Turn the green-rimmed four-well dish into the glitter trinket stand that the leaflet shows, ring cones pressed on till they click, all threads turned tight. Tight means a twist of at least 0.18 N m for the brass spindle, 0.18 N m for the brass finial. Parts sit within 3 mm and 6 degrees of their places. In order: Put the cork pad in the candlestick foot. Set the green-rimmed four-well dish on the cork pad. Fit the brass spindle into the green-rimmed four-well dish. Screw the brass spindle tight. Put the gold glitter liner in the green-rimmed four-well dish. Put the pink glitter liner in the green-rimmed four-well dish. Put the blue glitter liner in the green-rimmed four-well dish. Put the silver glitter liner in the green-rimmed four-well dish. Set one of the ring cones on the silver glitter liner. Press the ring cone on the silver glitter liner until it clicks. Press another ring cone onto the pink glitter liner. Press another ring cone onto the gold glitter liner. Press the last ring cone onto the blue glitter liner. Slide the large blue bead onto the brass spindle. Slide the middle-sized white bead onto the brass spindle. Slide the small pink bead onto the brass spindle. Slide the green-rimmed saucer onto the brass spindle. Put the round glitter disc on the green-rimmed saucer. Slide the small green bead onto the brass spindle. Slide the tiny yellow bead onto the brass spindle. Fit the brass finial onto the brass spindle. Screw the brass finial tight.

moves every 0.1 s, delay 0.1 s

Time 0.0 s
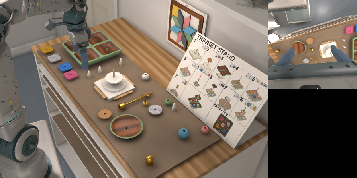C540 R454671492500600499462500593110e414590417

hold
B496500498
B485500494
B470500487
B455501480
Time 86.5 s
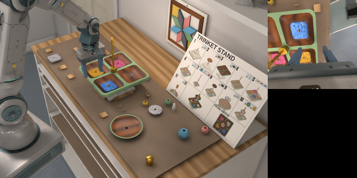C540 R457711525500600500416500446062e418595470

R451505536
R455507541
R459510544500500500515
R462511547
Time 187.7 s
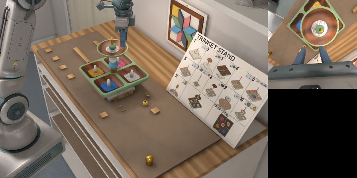C540 R495680525499600500519500598041e425599479

R522536462500520500500
R521540464499519500500
R520542466499519500500
R519544469500520499500
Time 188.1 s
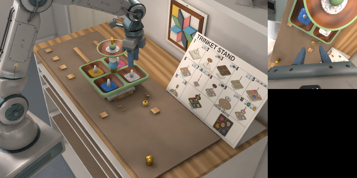C540 R503693512499600500542500591041e429600479

R518547473500520499500
R517550480500520500500
R517551490500519500500
R514548502500518500500
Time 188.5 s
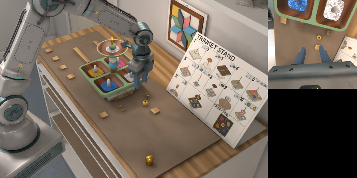C540 R510711501499600500565500576041e438606482

R510541515500516499500
R506530522500513499500
R504519521500509499500
R502510513500506500500
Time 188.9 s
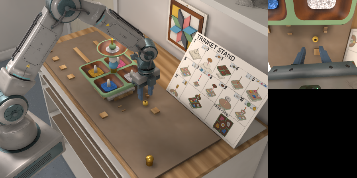C540 R514728505500600500581500559041e446615490

R500504506
hold
hold
hold
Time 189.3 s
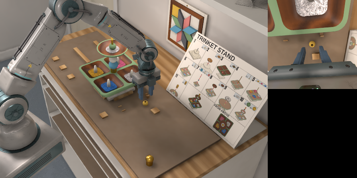C540 R515731508500600500584500555041e447617492

R500510500
R500519500
R500525500
R500523500
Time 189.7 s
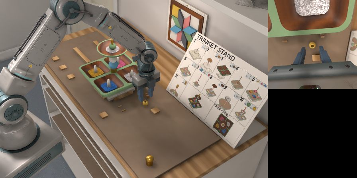C540 R515734508500600500584500555041e449619493

R499517500
R499512500
R500506500
hold
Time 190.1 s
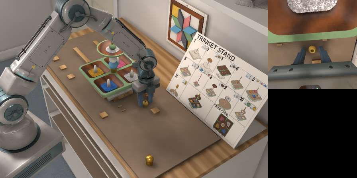C540 R515741508500600500584500555041e452623494

hold
R500499500500500500460
hold
hold
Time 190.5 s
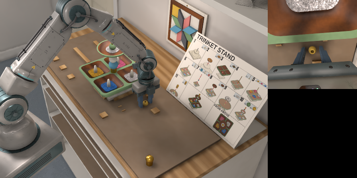C540 R514742508500600500584500555029e452623495

hold
R500499500
R500491499
R501480498500499500500
R502466494500497500500
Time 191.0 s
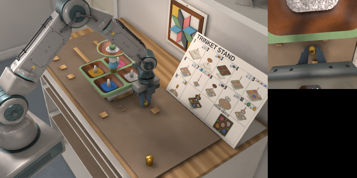C540 R515741508500600500584500555022e452622494

R502456491500495500500
R500448490500493500500
R496445494499492500500
R492444500499491500500
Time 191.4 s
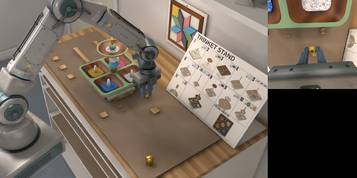C540 R515725505500600500580500560022e446614489

R487445507500491500500
R483447512500491501500
R479449516500491501500
R476453522500491500500
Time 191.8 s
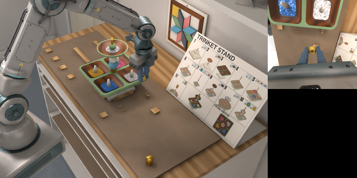C540 R510703507500600500572500569022e435605483

R474456526500491500500
R471460529500491500500
R469463532500491501500
R467468534500491500500
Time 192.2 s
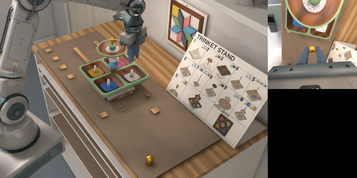C540 R500685517500600500563500578022e425600480

R466472536500491500500
R466480535500491500500
R469487532500492501500
R476496524
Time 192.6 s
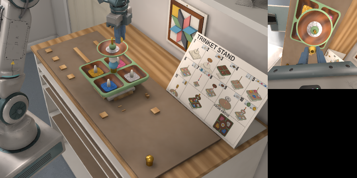C540 R487674531500600500553500585022e418597480

R485502516500498500500
R493504508
hold
hold
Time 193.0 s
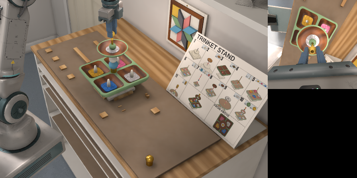C540 R480673539500600499549501587022e416597481

hold
hold
hold
R500502499501500501500
R500504499
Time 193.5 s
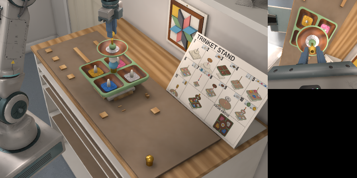C540 R480673539500600500549500587022e416597481

R500506499501500501500
R500508500
R500514500
R500520500
